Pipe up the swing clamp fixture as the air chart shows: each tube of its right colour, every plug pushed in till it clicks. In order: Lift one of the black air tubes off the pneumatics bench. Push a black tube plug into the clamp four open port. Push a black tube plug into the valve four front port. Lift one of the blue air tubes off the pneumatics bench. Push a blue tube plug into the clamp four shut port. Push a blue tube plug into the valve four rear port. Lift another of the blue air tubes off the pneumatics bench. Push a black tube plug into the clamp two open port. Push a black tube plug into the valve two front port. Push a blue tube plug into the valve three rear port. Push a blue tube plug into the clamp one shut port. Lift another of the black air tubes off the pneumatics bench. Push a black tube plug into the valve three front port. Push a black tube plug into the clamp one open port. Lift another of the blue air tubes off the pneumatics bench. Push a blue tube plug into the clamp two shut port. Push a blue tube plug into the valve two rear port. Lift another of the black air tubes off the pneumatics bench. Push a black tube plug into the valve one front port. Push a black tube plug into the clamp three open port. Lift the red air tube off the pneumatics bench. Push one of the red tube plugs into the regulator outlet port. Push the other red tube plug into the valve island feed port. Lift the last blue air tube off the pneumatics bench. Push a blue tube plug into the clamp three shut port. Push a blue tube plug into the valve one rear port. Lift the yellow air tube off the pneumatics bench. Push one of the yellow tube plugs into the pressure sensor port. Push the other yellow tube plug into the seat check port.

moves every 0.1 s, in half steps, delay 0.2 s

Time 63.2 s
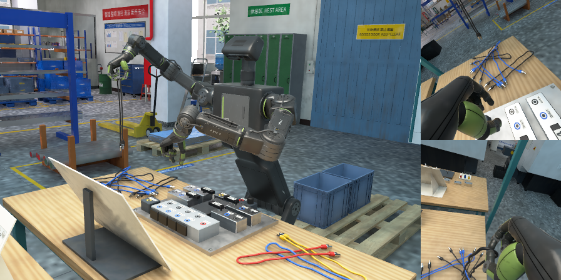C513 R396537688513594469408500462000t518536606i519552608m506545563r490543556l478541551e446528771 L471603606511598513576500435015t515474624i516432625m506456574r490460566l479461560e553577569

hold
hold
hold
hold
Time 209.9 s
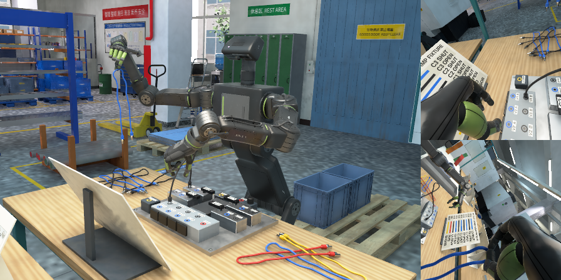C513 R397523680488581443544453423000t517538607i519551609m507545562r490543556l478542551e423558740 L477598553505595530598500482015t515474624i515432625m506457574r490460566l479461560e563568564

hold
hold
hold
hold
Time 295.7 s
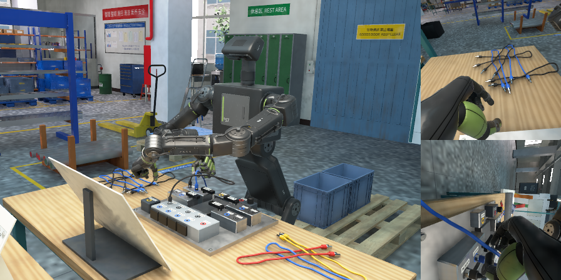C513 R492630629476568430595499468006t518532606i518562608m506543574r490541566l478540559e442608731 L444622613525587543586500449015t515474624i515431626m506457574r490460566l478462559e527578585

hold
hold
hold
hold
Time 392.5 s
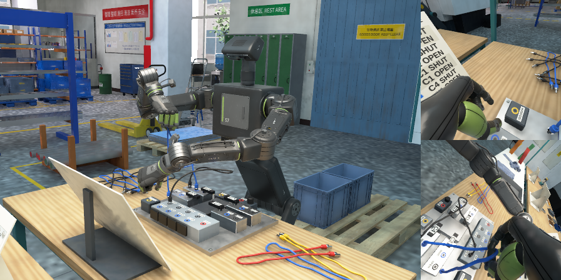C513 R460575600500600500570500429000t516540606i520549608m506545563r490543556l478542551e431564680 L448619578500583556600500499016t515474624i515429626m506456574r490460566l479461559e543576573

R470506533 L485512565496522500500
R470508533 L490512565495522502500
R472508534 L492516564496520500500
R472510534 L494516555496518500500
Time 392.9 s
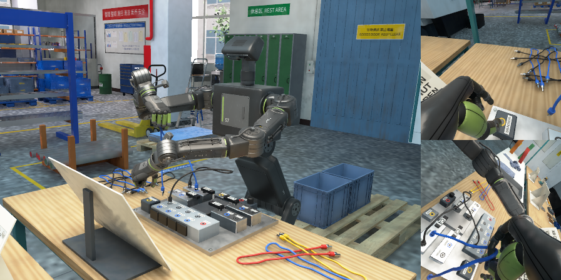C513 R453576607500600500570500429000t516540606i520549608m506545563r490543556l478542551e428567687 L444621591509585552598500483016t515474624i515429626m506456574r490460566l479461559e536577577

R474508535 L495512545497516501500
R475508536 L501506526
R477508536 L503500510
R481508531e490500531
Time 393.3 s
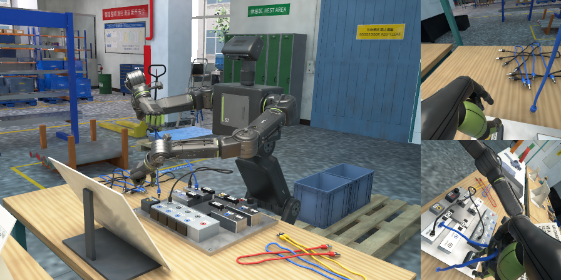C513 R447578614500600500570500429000t516540606i520549608m506545563r490543556l478542551e426569694 L442624602515586548595500470016t515474624i515429626m506456574r490460566l479461559e532578580

R489504524e493500523
R495500513
hold
R502498501
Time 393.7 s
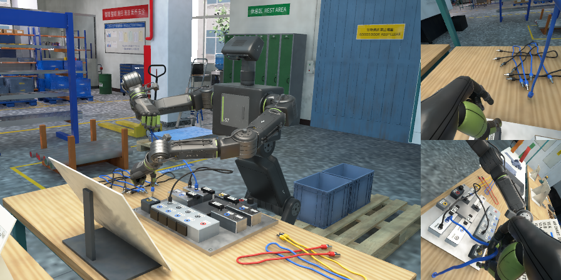C513 R443580620500600500570500429000t516540606i520549608m506545563r490543556l478542551e424570700 L442625602515586548595500470016t515474624i515429626m506456574r490460566l479461559e532579580

hold
hold
hold
hold
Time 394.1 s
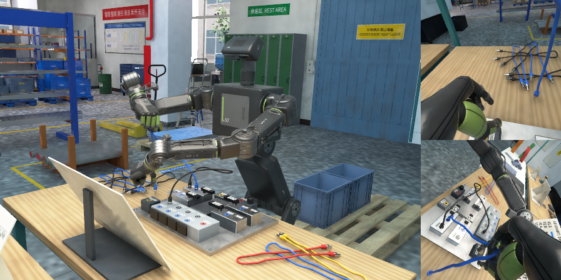C513 R442580621500600500570500429000t516540606i520549608m506545563r490543556l478542551e424570700 L442625602515586548595500470016t515474624i515429626m506456574r490460566l479461559e532579580

R503498499 L504498500
hold
hold
hold
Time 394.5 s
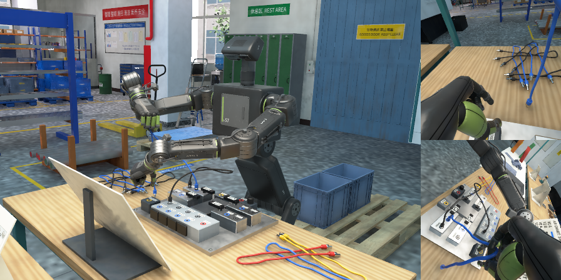C513 R442580620500600500570500429000t516540606i519549608m506545563r490543556l478542551e424570699 L443625602515586548595500470016t515474624i515429626m506456574r490460566l479461559e532579580

R504496501
hold
hold
hold
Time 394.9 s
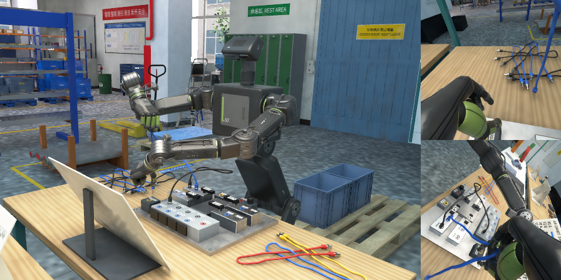C513 R443580620500600500570500429000t516540606i519549608m506545563r490543556l478542551e424570699 L443625602515586548595500470016t515474624i515429626m506456574r490460566l479461559e532579580

hold
hold
hold
hold
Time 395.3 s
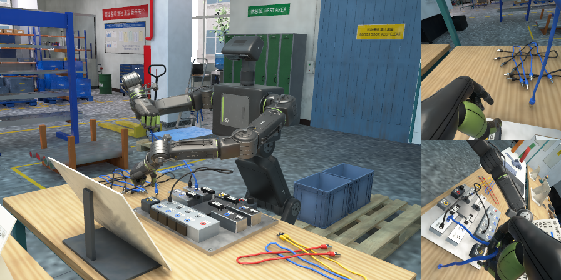C513 R443580620500600500570500429000t516540606i519549608m506545563r490543556l478542551e424570699 L443625602515586548595500470016t515474624i515429626m506456574r490460566l479461559e532579580

hold
hold
hold
hold
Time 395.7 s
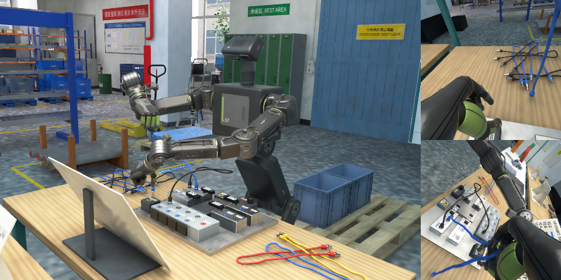C513 R443580620500600500570500429000t516540606i519549608m506545563r490543556l478542551e424570699 L443625602515586548595500470016t515474624i515429626m506456574r490460566l479461559e532579580

hold
hold
hold
hold
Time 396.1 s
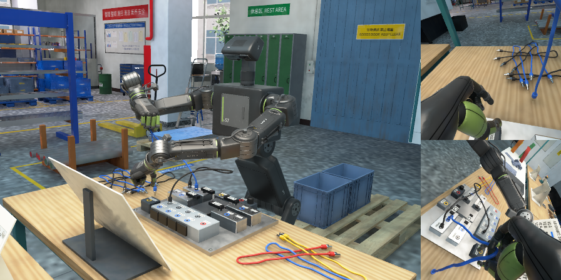C513 R443580620500600500570500429000t516540606i519549608m506545563r490543556l478542551e424570699 L443625602515586548595500470016t515474624i515429626m506456574r490460566l479461559e532579580

hold
hold
hold
hold
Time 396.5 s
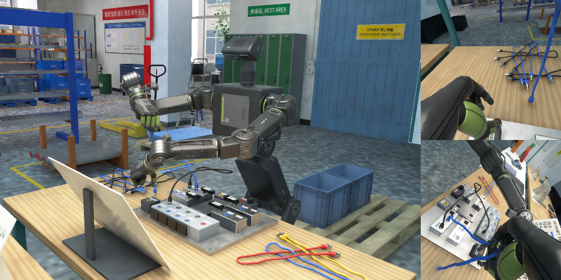C513 R443580620500600500570500429000t516540606i519549608m506545563r490543556l478542551e424570699 L443625602515586548595500470016t515474624i515429626m506456574r490460566l479461559e532579580

hold
hold
hold
hold
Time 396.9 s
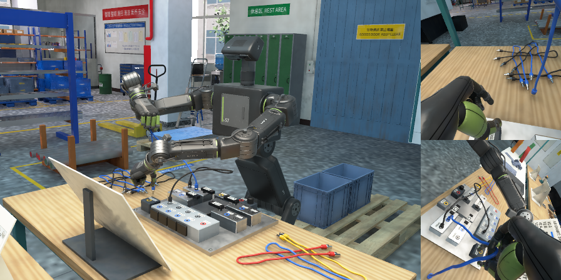C513 R443580620500600500570500429000t516540606i519549608m506545563r490543556l478542551e424570699 L443625602515586548595500470016t515474624i515429626m506456574r490460566l479461559e532579580

hold
hold
hold
hold
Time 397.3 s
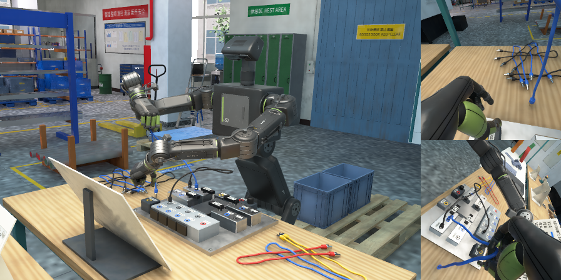C513 R443580620500600500570500429000t516540606i519549608m506545563r490543556l478542551e424570699 L443625602515586548595500470016t515474624i515429626m506456574r490460566l479461559e532579580

hold
hold
hold
hold
